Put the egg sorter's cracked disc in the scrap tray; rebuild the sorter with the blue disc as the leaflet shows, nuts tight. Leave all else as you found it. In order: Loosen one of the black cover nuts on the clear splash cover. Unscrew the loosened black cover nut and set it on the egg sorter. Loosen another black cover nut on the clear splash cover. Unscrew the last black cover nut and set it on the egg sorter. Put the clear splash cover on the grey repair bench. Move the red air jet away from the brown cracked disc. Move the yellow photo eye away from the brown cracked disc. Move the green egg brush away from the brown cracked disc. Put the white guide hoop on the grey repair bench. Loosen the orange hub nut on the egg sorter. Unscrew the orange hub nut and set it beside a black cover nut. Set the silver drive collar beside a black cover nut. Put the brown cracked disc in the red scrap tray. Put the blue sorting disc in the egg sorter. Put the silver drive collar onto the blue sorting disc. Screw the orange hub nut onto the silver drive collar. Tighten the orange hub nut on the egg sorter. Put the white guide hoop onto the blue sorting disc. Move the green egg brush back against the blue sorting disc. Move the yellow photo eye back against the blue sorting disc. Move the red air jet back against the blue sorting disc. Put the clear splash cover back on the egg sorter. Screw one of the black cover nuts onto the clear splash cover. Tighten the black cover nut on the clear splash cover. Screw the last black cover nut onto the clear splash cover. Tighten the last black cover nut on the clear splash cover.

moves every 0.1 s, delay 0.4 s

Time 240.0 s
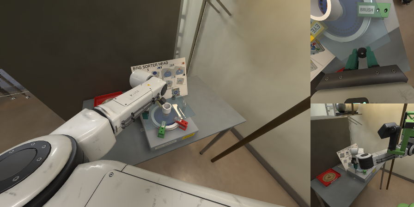C548 R488619334500600500483500401026e466540253

R500500500500542500500
R500500500501519500500
hold
hold
hold
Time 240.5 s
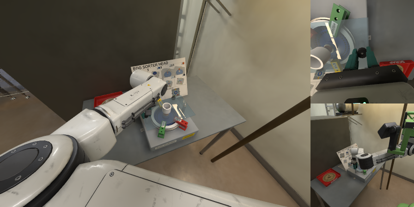C548 R488619334500600500406499465026e466540253

hold
hold
R501499500500476500500
R501499500500452499500
R500500500500442499500e501514496
R500500500499442500500
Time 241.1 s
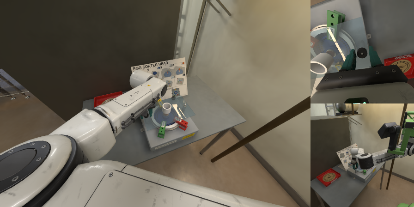C548 R488619334500600500404500473039e466539253

R500500500499442500500
R500499500500441500500e502514497
R500499499500441500500
R501500500500441500500
R500500501500441500500e503515498
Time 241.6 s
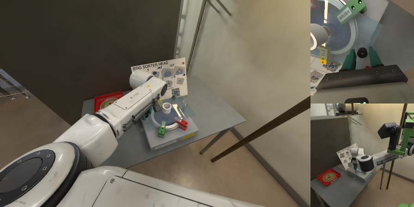C548 R488619334500600500449500414039e466544252

R500500500500441500500
R500500500500442500500
R500500500500442500500e505518498
R500500500500441500500
R500500499500441500500
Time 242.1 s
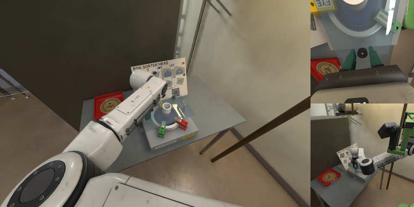C548 R488619334500600500551500414039e467551251

R500500499500441500500
R500500500499441500500e508520500
R500499501499441500500
R501500500500442500500
R501500500500442500500
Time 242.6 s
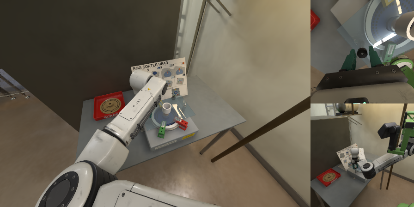C548 R488619334500600500600500503039e470560249

R500500500500441500500e511522501
R500500500499441500500
R500500499499445500460
R500499500500465501500
R501500500500487501500
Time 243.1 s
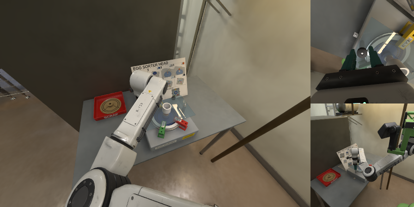C548 R488619334500600500545499589039e474570249

hold
hold
hold
hold
hold
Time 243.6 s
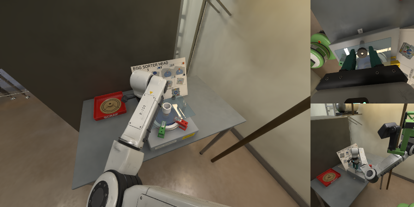C548 R488619334500600500473500596039e479578250

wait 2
R500499500500525500500
R500499500500550500500
R500499500500561500500
R500499500500561500500e490481499
R500499500500561500500
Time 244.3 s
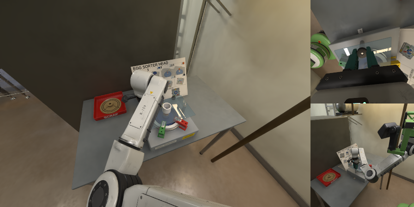C548 R488619334500600500473500596026e479578250

R500499500500561500500
R500499500500562500500
R500499500500562500500
R500499500500561500500e494482501
R500499500500561500500
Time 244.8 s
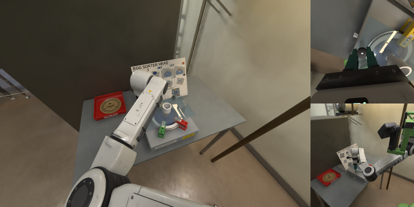C548 R488619334500600500568500574026e473568249

R500499501500562500500
R501499501500562500500
R501499500500562500500e496485502
R501499500500562500500
R501499500500561500500
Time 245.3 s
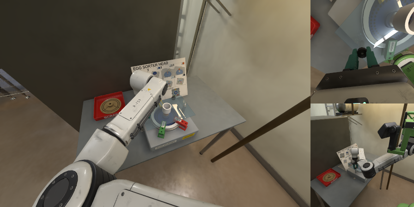C548 R488619334500600500596500471026e469557250

R501499500500561500500
R501499500500562500500e498488502
R501499500500562500500
R501499500500562500500
R501499500500558500513
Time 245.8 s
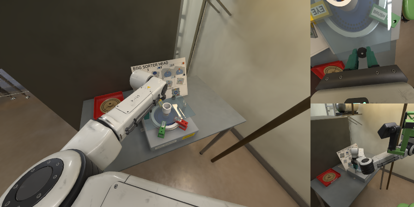C548 R488619334500600500516500401026e467548251

R501499500500537500500
hold
R500500499500502500500
hold
hold
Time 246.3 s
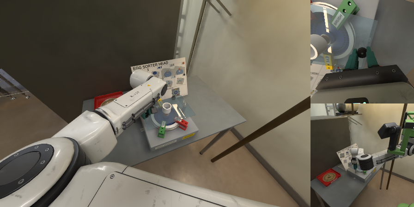C548 R488619334500600500419500442026e466541253

R500499500
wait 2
R500500500500476500500
R500500500500452500500e501513496
R500500500500442500500
R500500500500442500500
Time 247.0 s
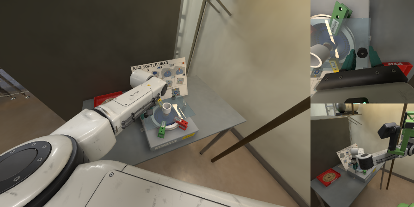C548 R488619334500600500412500452039e466540253

R500500500500441500500
R500499500500441500500e502515496
R500499500500441500500
R500500500500441500500
R500500500500441500500
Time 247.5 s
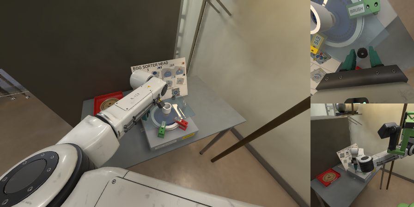C548 R488619334500600500480500402039e466545252

R501500500500442500500e504517496
R500499500500442500500
R500500499500441500500
R500500500500441500500e506519498
R501500500500441500500
